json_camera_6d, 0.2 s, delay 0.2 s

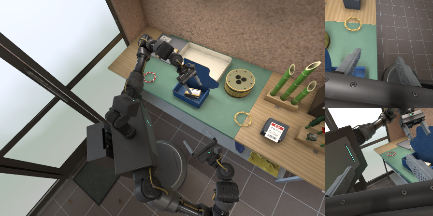R 166 145 864, -53 -67 52, 83 -53 16, 110. L 199 -121 1041, 59 75 32, -73 66 -19, 74. Base. Camera 1217, -17 -44 -88
{"right": {"position": [0.166, 0.145, 0.864], "rotation": [-0.170, -0.517, -0.839, 0.832, -0.532, 0.160], "gripper": 0.110}, "left": {"position": [0.199, -0.121, 1.041], "rotation": [0.353, 0.116, -0.928, -0.729, 0.656, -0.195], "gripper": 0.074}, "base": [0.000, 0.000, 0.000]}

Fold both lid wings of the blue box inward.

{"right": {"position": [0.166, 0.144, 0.864], "rotation": [-0.170, -0.520, -0.837, 0.832, -0.531, 0.160], "gripper": 0.110}, "left": {"position": [0.198, -0.123, 1.042], "rotation": [0.353, 0.116, -0.928, -0.728, 0.657, -0.195], "gripper": 0.073}, "base": [0.006, 0.000, 0.096]}
